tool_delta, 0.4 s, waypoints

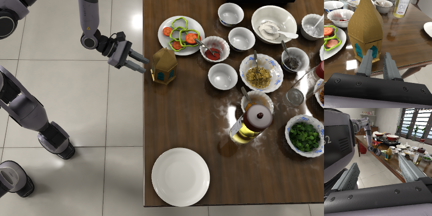R -416 688 21, 48 7 88, 86 -24 -45, 94. L -10 982 558, 87 44 -24, -30 8 -95, 28. Camera 1825, 6 93 37, 100 -6 0

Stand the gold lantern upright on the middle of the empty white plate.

R500500500 L482469502497502491566
